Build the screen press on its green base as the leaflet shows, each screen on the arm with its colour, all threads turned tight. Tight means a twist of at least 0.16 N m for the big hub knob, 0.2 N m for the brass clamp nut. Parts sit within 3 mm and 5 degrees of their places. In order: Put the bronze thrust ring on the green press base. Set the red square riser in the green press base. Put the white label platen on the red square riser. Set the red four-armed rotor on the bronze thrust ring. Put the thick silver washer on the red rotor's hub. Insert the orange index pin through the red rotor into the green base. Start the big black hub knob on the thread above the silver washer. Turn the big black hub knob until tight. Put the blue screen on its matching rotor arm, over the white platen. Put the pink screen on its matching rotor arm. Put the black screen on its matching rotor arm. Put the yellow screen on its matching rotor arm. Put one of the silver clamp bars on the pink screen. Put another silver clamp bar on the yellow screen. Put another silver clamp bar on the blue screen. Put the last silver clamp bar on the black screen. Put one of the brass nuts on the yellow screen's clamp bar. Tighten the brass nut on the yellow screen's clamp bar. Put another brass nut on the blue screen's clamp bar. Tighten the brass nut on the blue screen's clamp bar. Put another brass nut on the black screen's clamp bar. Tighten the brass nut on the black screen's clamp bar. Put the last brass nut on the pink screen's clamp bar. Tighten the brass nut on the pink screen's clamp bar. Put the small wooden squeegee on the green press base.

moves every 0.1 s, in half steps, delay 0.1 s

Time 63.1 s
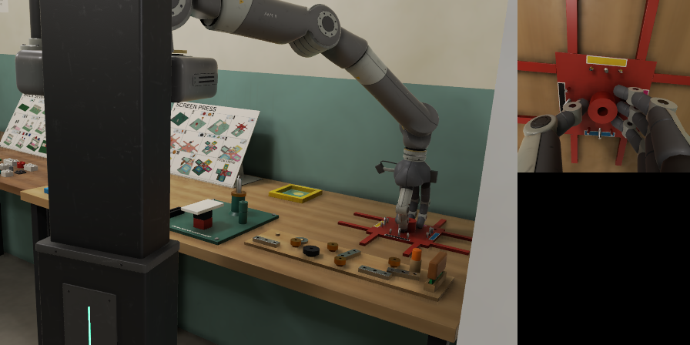C513 R610606589501600501552499585047t500462676i530524678m500532678r470524678e532483558

Ri500495500r500496500
Ri500495500r500496500
Ri500495500r500496500
Ri500495500r500496500
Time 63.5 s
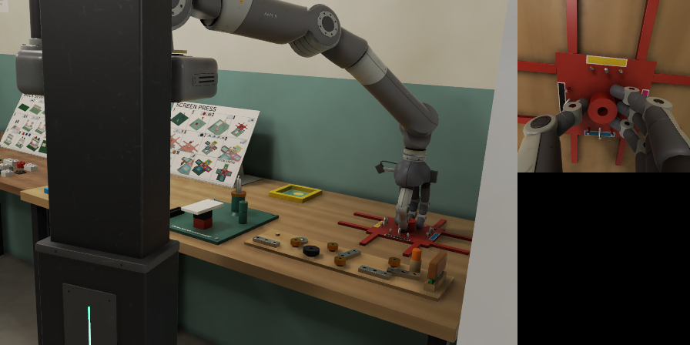C513 R610606589501600501552499585047t500462676i530518678m500532678r470520678e532483558

Ri500495500r500496500
Ri500495500r500495500
Ri500495500r500495500
Ri500495500r500495500
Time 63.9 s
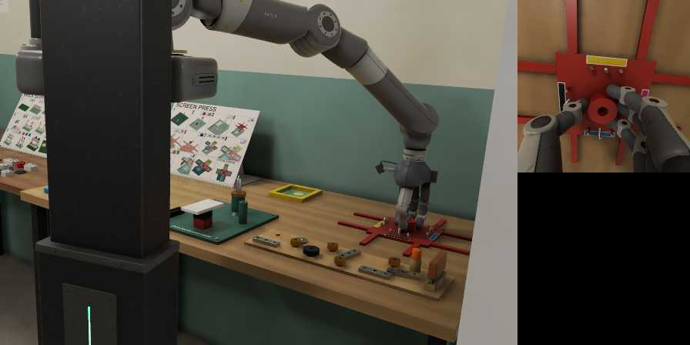C513 R610606589501600501552499585047t500462676i530512678m500532678r470515678e532483558

Ri500495500r500495500
Rr500495500
Rt500501500i500499500m500499500r500498500
Rt500510498i500496498m500495499r500496498
Rt500517496i500493497m500491498r500494497
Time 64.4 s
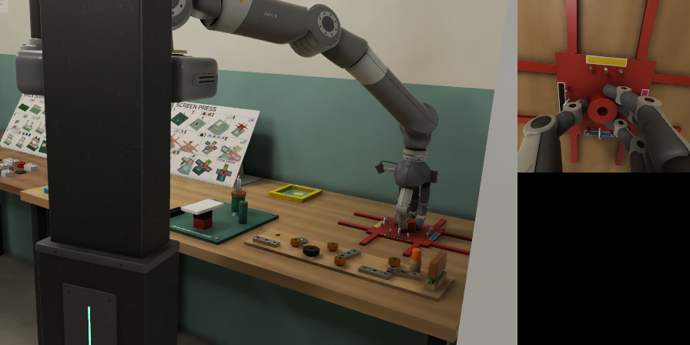C513 R610606589501600501552499585047t500462676i530507678m500532678r470510678e532483558

Ri500494497r500494497
Rt500517495i500494497m500490498r500493497
R501494502t500520494i500493497m500488497r500491496
R501488502t500523492i500492496m500486496r500490495
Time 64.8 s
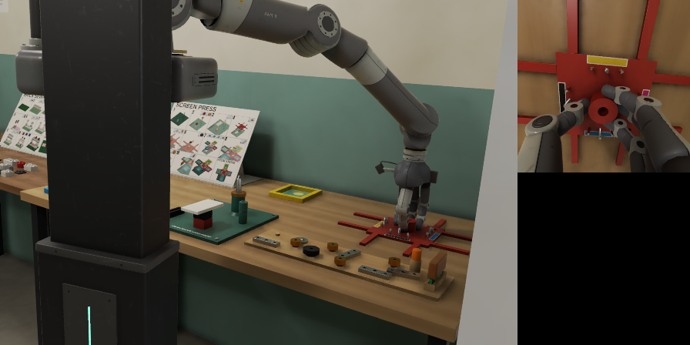C513 R610606589501600501552499585043t500465676i530505677m500531678r470509677e532483558

R501482502t500526491i500490496m500484496r500489495
R500474500t500529489i500489495m500482495r500488494
R499468498t500530488i500488494m500481494r500487494
R500462500t500531488i500486493m500478493r500485493
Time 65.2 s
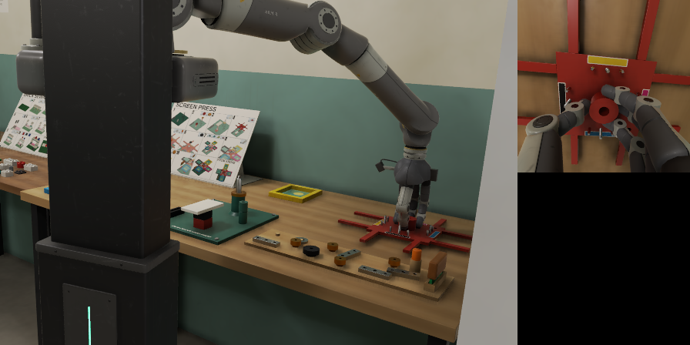C513 R610604589500600501552499585042t500467675i530505677m500532678r470508677e532481558

R500472500
hold
hold
hold
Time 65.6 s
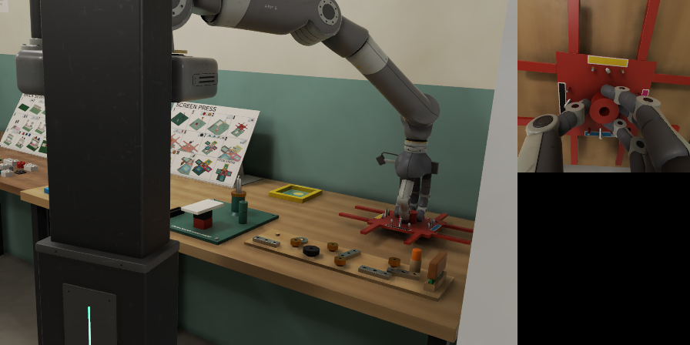C513 R610600589501600501552499585041t500467675i530504677m500532678r470508677e532477559

R480466504500510500500
R456442506500522500500e471410537
R429440514499530498500e456394548
R408456514499534498500e449400546
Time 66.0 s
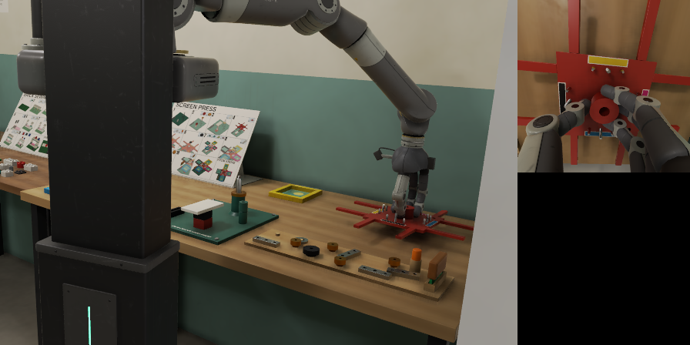C513 R606595590501600501559499581041t500468675i530504677m500532678r470508677e529467562

R399466517500536500500
R398468515499538502500
R397468517499538502500
R397470517500536500500i500488495m500477493r500485494
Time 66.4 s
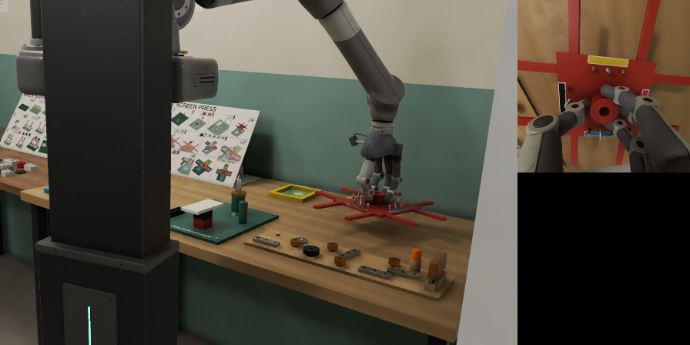C513 R585588593502600501579498562041t500468675i530503676m500532678r470508677e517448572

R397470517500536500500
R396470516498538501500
R399470517498538501500
R399470517501536502500
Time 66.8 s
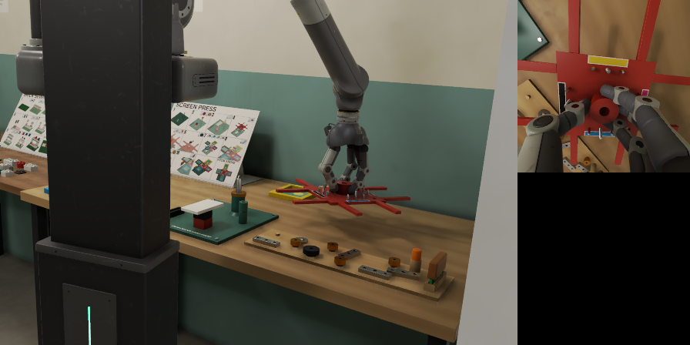C513 R562582596503600501593497536041t500467675i530503677m500532679r470508677e502435579

R399470517501536502500
R398472515498536501500e414468527
R397472517498536501500e408474527
R399472519500536500500i500492496m500477492
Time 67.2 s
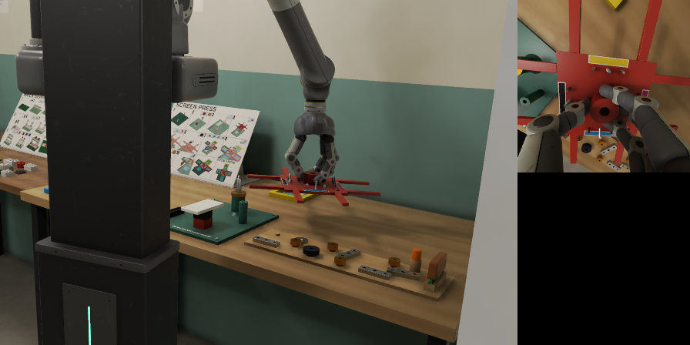C513 R540577600503600500600497508041t500468675i530501676m500532679r470508678e485426583

R399470517500536500500
R398470515500536500500
R399472517498536501500
R399474517498536501500
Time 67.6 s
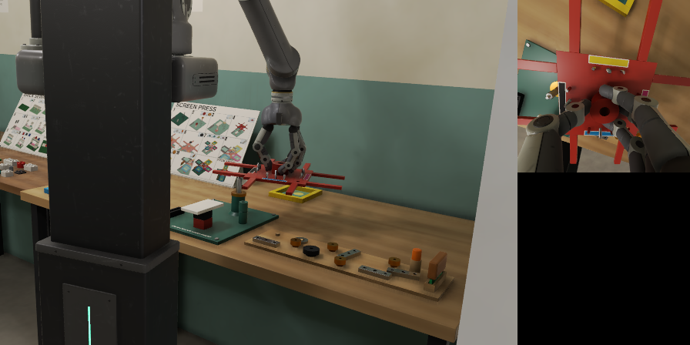C513 R517572604503600500598497480041t500468675i530501676m500532678r470508678e465419586

R401478516500536500500
R408486514500534500500
R436506510498524501500
R466522506498514501500
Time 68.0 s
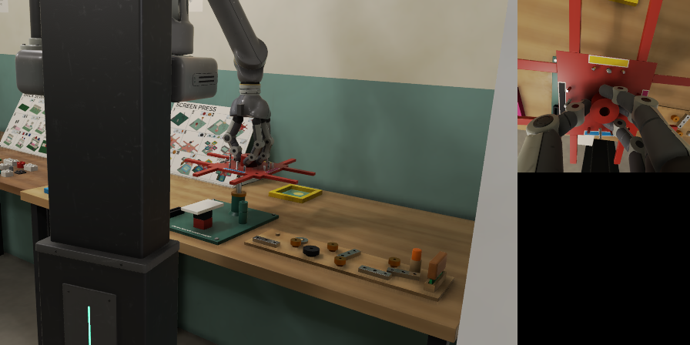C513 R495569607503600499589497454041t500468675i530501676m500532679r470508678e444417585

R490516501
R499500498
hold
R499494498500500500500
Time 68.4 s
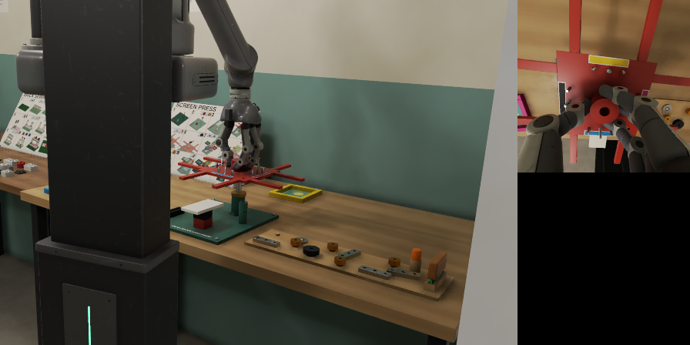C513 R491573608503600498585496448041t500468675i530501676m500532678r470508678e441420587

hold
hold
R500498500499498498500i500493497m500476492r500485493
R501502502498496499500
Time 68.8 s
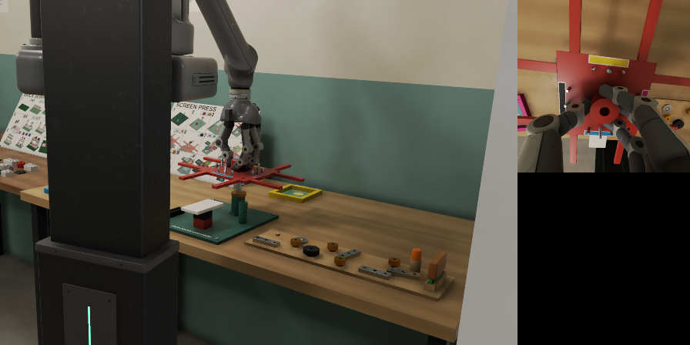C513 R491573608503600498585496448041t500468675i530501676m500532678r470508678e441420587

R499504502
R500504500
R500504500499500498500
R500504500
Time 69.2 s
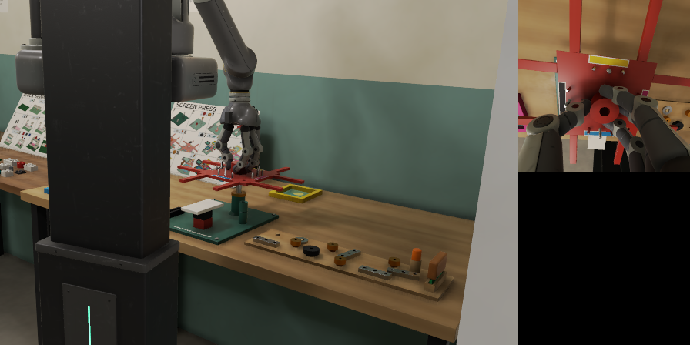C513 R491575608504600496586495450041t500468675i530501676m500532679r470508678e441422588

R498504501
R499504498
R501504498
R500506500
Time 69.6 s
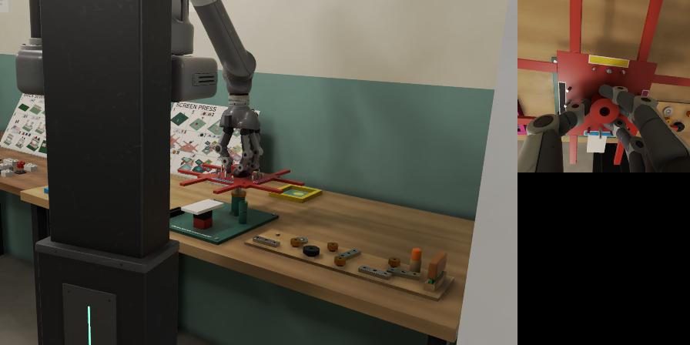C513 R491577608505600496586494450041t500468675i530501676m500532679r470508678e440424590

R500506500
R499504498
R500504500
R500504500i500494497m500475491
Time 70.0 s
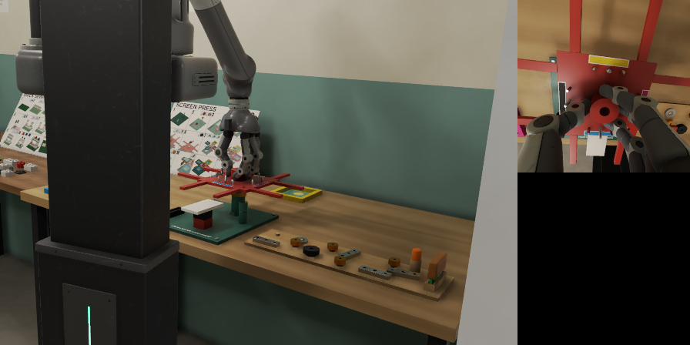C513 R491580608504600496586494450041t500468675i530501677m500532679r470508678e442426591

R500504500
R498504501
R500504500
R500504500
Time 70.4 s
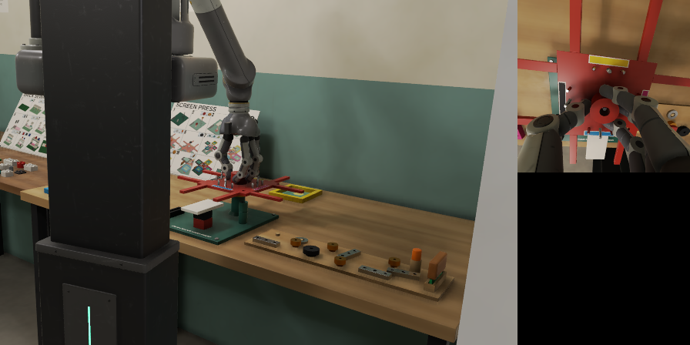C513 R491582608504600496586494450041t500468675i530501677m500532678r470508678e443427592

R500506500
R500506500
R500504500
R498504501
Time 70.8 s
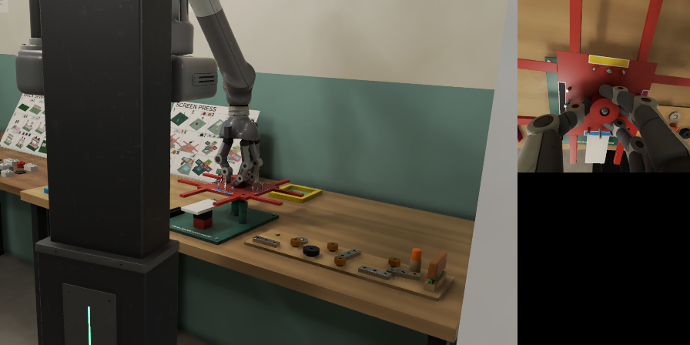C513 R491585608505600496586494450041t500468675i530501677m500532678r470508678e444429593

R498504501
R500504500
R500506500
R500494500
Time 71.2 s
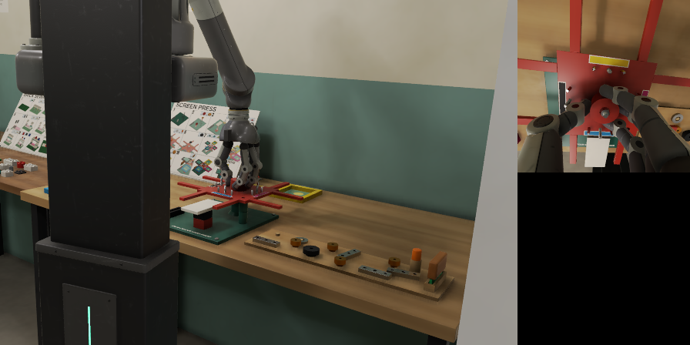C513 R491587608504600496586494450041t500468675i530501676m500532678r470508678e445431594

Rt500529489i500495498
R500494500
hold
hold
hold
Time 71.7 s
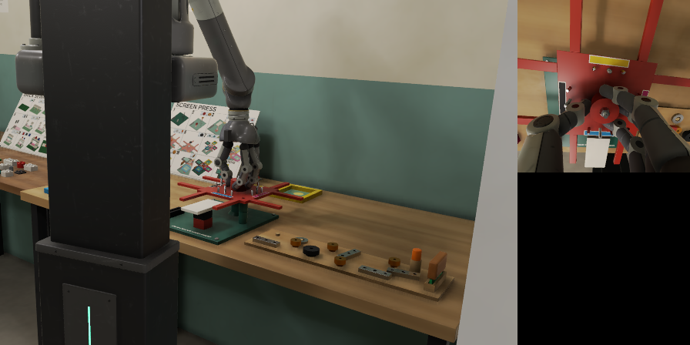C513 R491587608504600496586494450041t500468675i530501677m500532678r470508678e445431594

Rt500528490m500477493
R500500500t500514496i500498499m500488496r500493497
Rt500499500i500501500m500500501r500501500
Rt500498500i500502500m500501500r500502500
Rt500497500i500503500m500502500r500503500
Rt500497500i500504500m500503499r500504500
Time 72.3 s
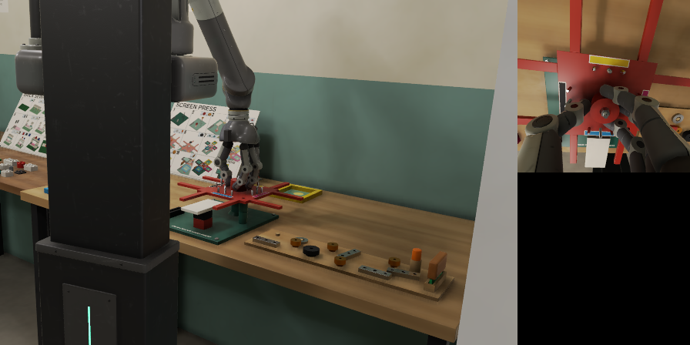C513 R491587608504600496586494450045t500466675i530502676m500534679r470509678e445431594

Rt500491500i500514500m500508499r500514500
Rt500488500i500534501m500513499r500530500
Rt500492500i500536500r500531499
Rt500497500i500530500m500503500r500523499
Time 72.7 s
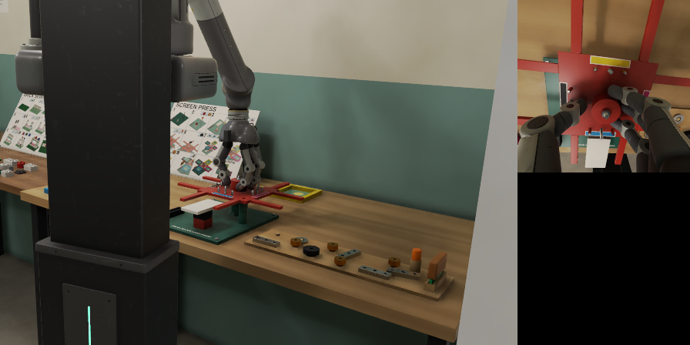C513 R491587608505600496586494450064t500457675i530523677m500544678r470529678e445431594

Rt500499501i500510501m500496500r500506500
R498482501i500500502m500493500r500498501
R500456500m500493500
R499442498t500501500
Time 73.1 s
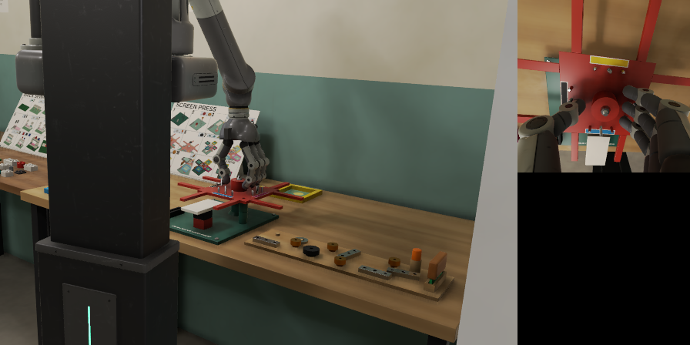C513 R491584608505600496586494450063t500456676i530540678m500542678r470540678e444430593

R498446499t500504500i500499500
R500466500r500499500
hold
R502498499
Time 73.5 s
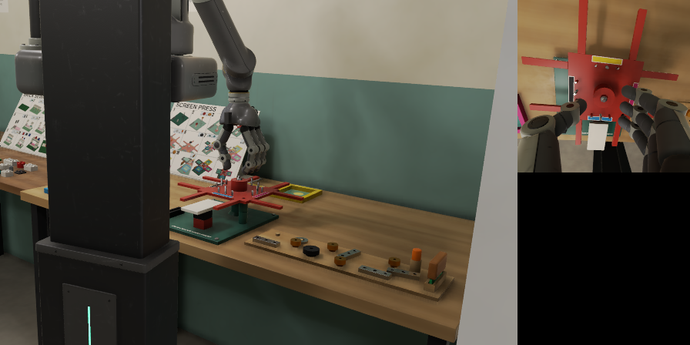C513 R491575608505600496586494450057t500459676i530538678m500539678r470539678e440422588

hold
hold
Rt500497501i500506501m500503501r500506502
Rt500483505i500524503m500516504r500528503
Rt500469505i500558495m500535504r500560495
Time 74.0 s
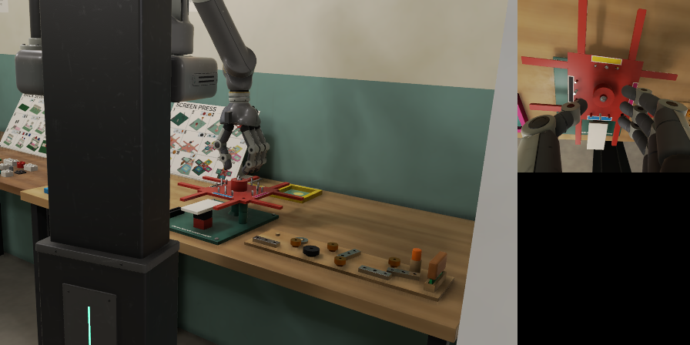C513 R491575608504600496586494450057t500459676i530539678m500539678r470540678e440422588

Rt500459500i500571482m500544499r500572480
Rt500464496i500557478m500534496r500549481
Rt500477495i500526486r500526485
Rt500487496i500511492r500513490
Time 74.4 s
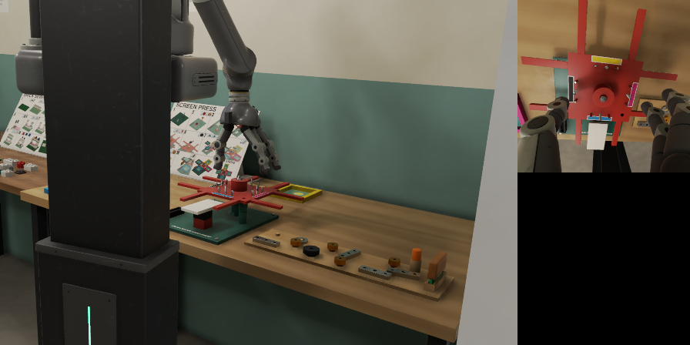C513 R491575608505600496586494450141t500420680i530612666m500584680r470612666e440422588

Ri500506495r500507494
Rt500498498
R507490490501496502500t500508499m500492499
R523478472501492502500t500511499m500489499
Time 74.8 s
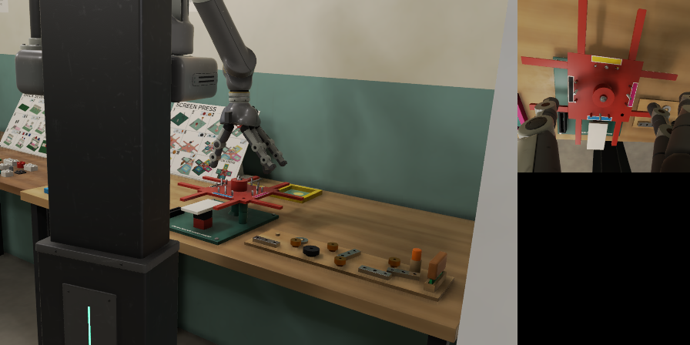C513 R491575608505600496586494450152t500408676i530624658m500590679r470621660e440422588

R542484450501488502500t500511499m500490499
R555508432501484502500t500510500m500489500
R561526424502482501500t500508500m500488500e605492488
R563532423502482501500t500507500m500488500e600506492
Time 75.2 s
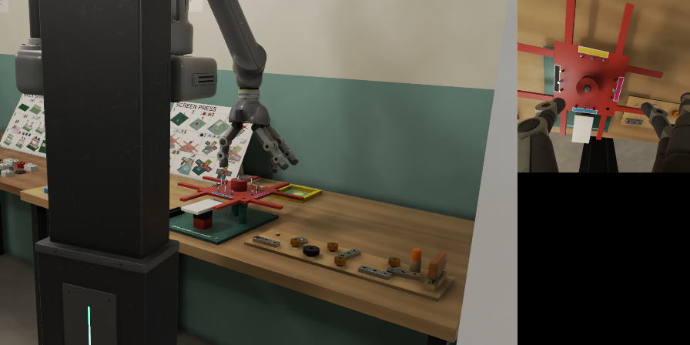C513 R499573598504600497591496458131t500422676i530624657m500576678r470621661e452417585

R561530422501482502500t500506500m500489500e590516495
R559530423501482502500t500506500m500488500e599516484
R561532422501480502500t500507500m500488500e616514468
R563532421501480502500t500508500m500488500e619514457
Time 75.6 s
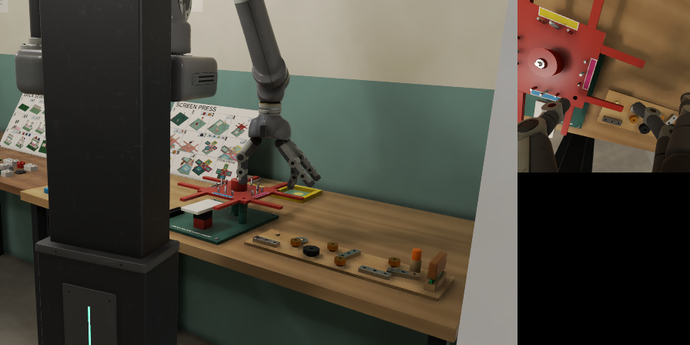C513 R513580581503600499596497471108t500429676i530624657m500561678r470621661e475419583

R563534423502482501500t500509500m500488498e615520450
R561536424502482501500t500509500m500488492e607526446
R553546432501482502500t500510500m500488487e598538451
R545562445501482502500t500510500m500488485
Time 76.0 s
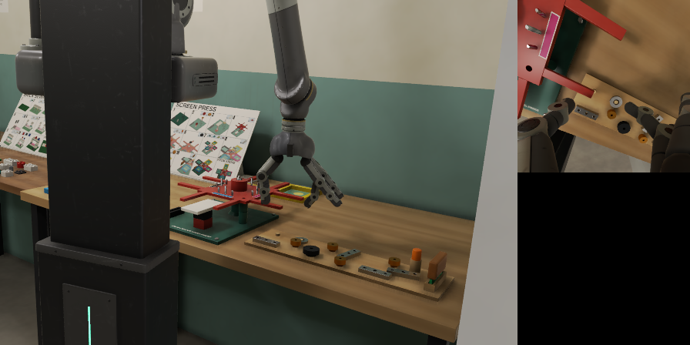C513 R527588564501600500599499486083t500438676i530624657m500544675r470621661e500424573

R530566466501486502500t500510500m500489490
R512556484500490500500t500510495m500497495
R503536497t500511489m500498498
Rt500512485m500497500
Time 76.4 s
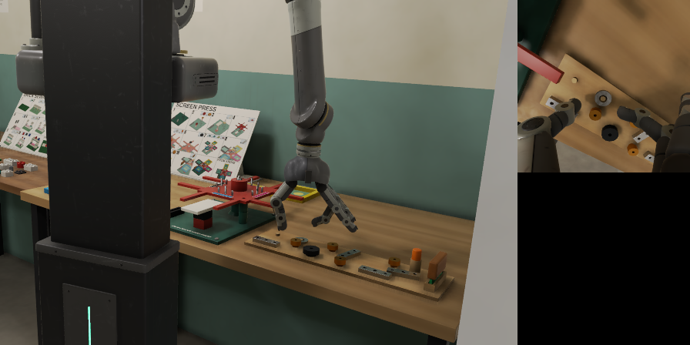C513 R534602556499600500600501497058t500450675i530624657m500531661r470621661e515436568

Rt500513486m500497500
R500498500500500500500t500510491
Rt500503500i500499501m500496498r500503497
Rt500503503i500495504m500485494r500501499
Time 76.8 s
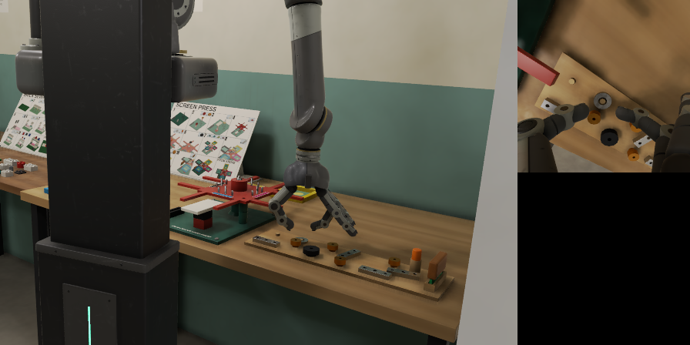C513 R534603556500600500600500497039t500466658i530624657m500529660r470621661e515438569

Rt500498500i500500499m500501500r500504496
Rt500500498i500502498m500505502
Rt500502498r500505496
hold
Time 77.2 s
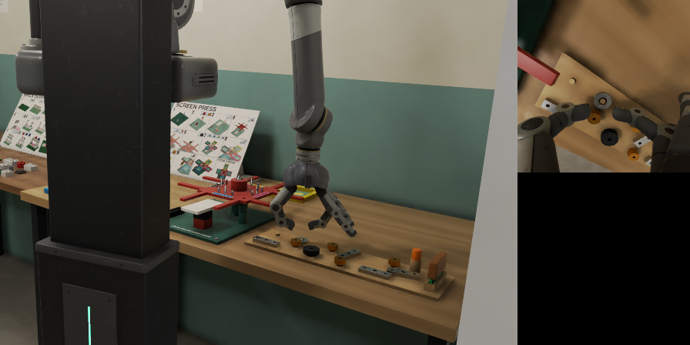C513 R534603556500600500600500497035t500467659i530623658m500525659r470619662e515438569

Rr500505496
Rr500504496
Rr500502498
hold
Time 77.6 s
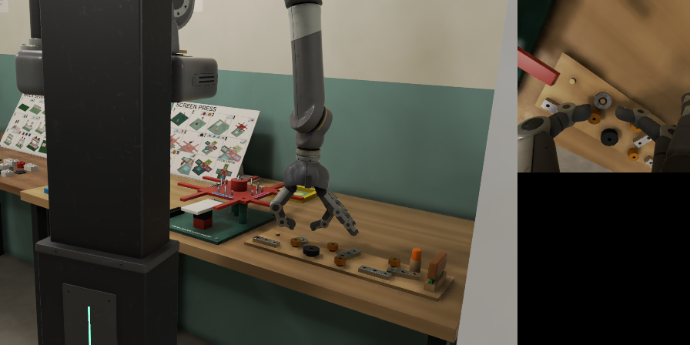C513 R534603556500600500600500497036t500469658i530625656m500528660r470624658e515438569

R500512500
R501530502
R501536502
R500530500
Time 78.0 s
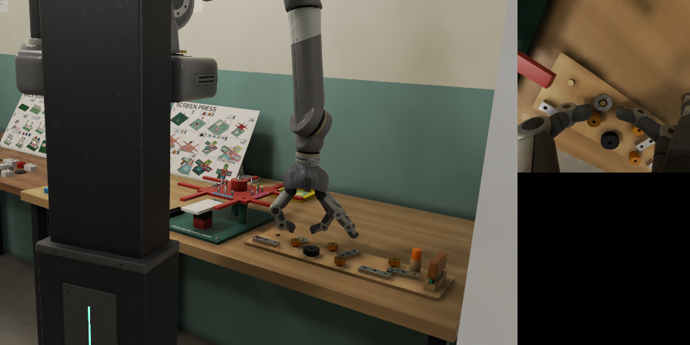C513 R534606556500600500600500497036t500469658i530625656m500528660r470625657e516441570

R502518499
hold
hold
R500500500t500501500m500499500
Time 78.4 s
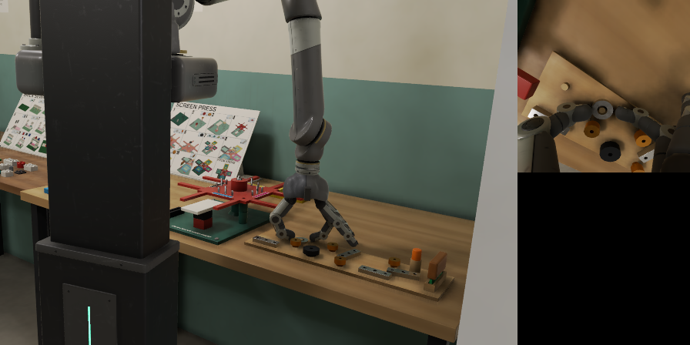C513 R534611556500600500600500497036t500469658i530625656m500528660r470625657e516446572

Rt500505500m500495500
hold
Rt500504500m500495500
Rt500503500m500495500
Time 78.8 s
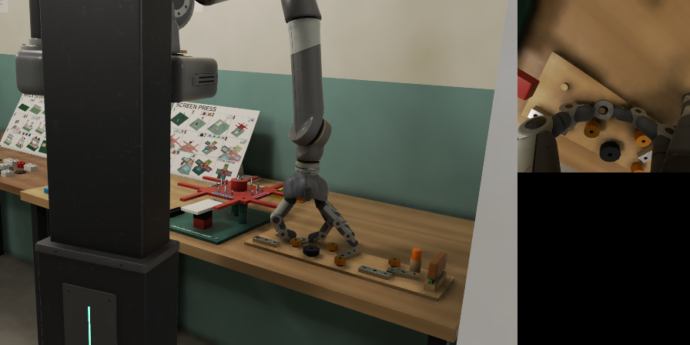C513 R534611556500600500600500497028t500473658i530625656m500524660r470625657e516446572

Rt500498500i500499501m500499500
Rt500501498i500497503m500496498r500497502
Rt500503498i500493506m500493497r500493506
Rt500502498i500493506m500496498r500493506
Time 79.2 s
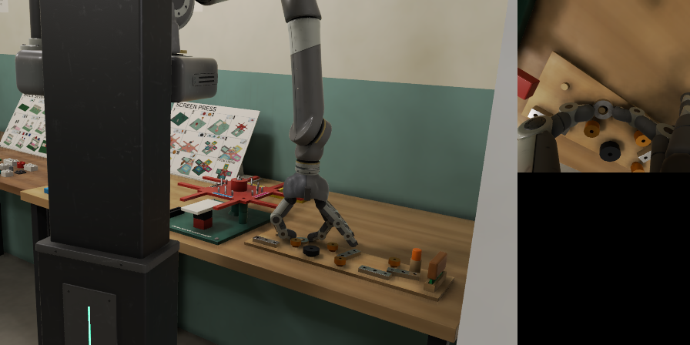C513 R534611556500600500600500497027t500473658i530623658m500523660r470623659e516446572

R500496500t500504499i500492506m500494498r500492506
R500492500t500505498i500492506m500493497r500492506
R500488500i500492506m500492497r500492506
R500484500t500506498i500492505m500491497r500492505e500482492
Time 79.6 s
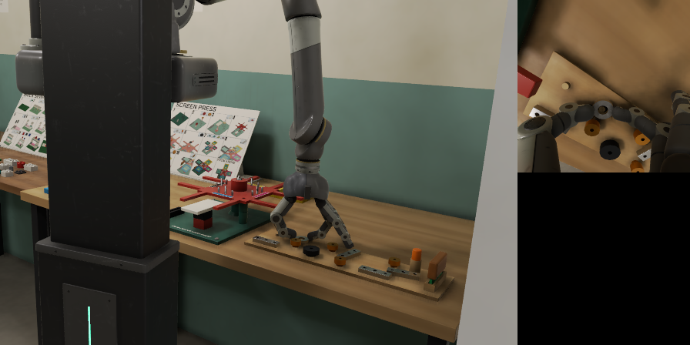C513 R534610556500600500600500497027t500473658i530613666m500523660r470613666e516445572

R500480500i500492505r500492505e499478490
R500476500i500492505m500491496r500492505e500478487
R500482500t500506497i500492505r500492505e501480489
R498492501e501492496
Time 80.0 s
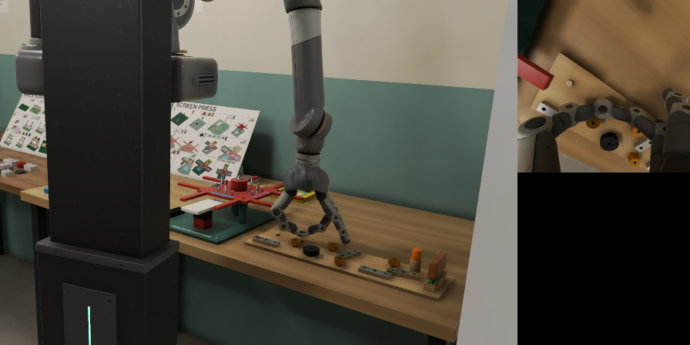C513 R534605556500600500600500497026t500473658i530604672m500523660r470603672e516440570

hold
hold
R500494500
R500464500e495464483
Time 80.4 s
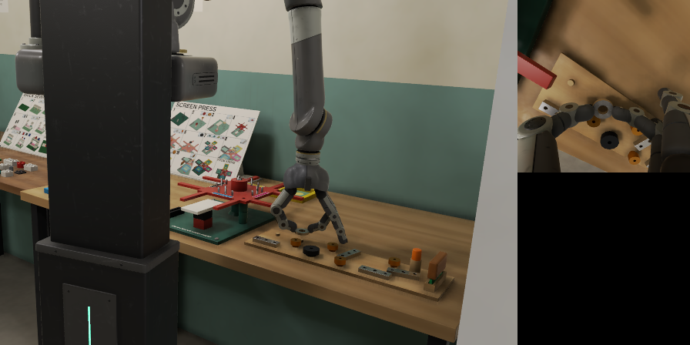C513 R534605556500600500600500497026t500473658i530599675m500523660r470599675e516439569

R495432506e482432474
R483418520502500499500e451422496
R467420537e420430525
R451438560
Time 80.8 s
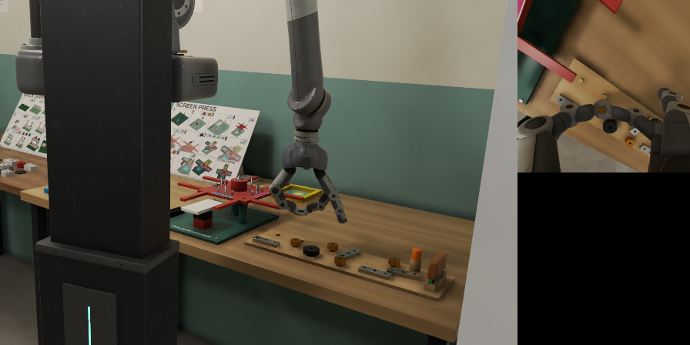C513 R532590559500600501600500497025t500473658i530599675m500522660r470599675e511427566

R440460574
R434474580
R434480582
R432482582
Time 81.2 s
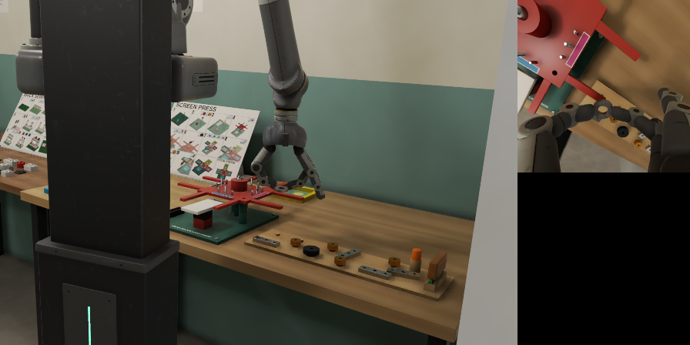C513 R518581575500600501600500497025t500473658i530599675m500522660r470599675e490418576

R434480582500498500500
R434480582
R434480582
R435486579
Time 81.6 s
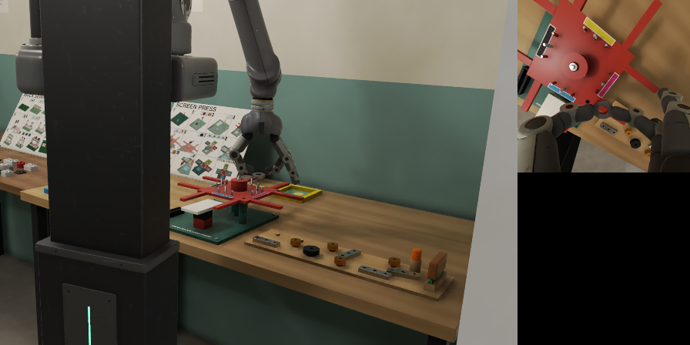C513 R503577593500600501600500498025t500473658i530599675m500522660r470599675e468417583

R441494576
R457514552
R477528528
R493522510
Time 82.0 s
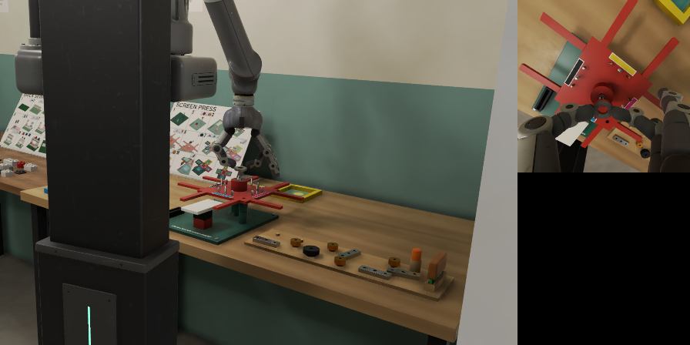C513 R491578607500600500600500498025t500473658i530599675m500522660r470599675e451420587

hold
hold
R500498500
R501500502
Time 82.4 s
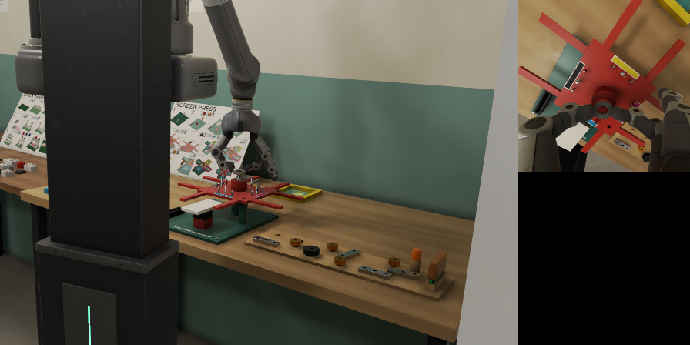C513 R491579607500600501600500498025t500473658i530599675m500522660r470599675e451422589

R501504504
R503506503498500501500
R502508501
R500510500
